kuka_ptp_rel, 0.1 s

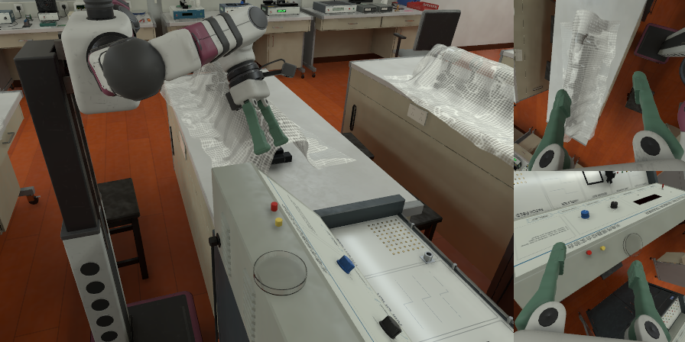R joints 15 103 122 -107 101 65, 338 -448 139, 24 -53 -81, -61 -73 30, 100. L joints 50 122 109 -47 102 -25, 254 291 337, 37 -9 -93, -80 -54 -26, 100. Torso joints 932. Camera 104 -1075 478, 27 81 -52, 95 -30 1

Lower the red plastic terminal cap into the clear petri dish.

R: PTP_REL {A1 -3.23, A2 -0.43, A3 1.61, A4 -3.98, A5 -1.52, A6 7.33}
L: PTP_REL {A1 0.14, A2 -0.11, A3 0.03, A4 -0.04, A5 0.12, A6 0.11}
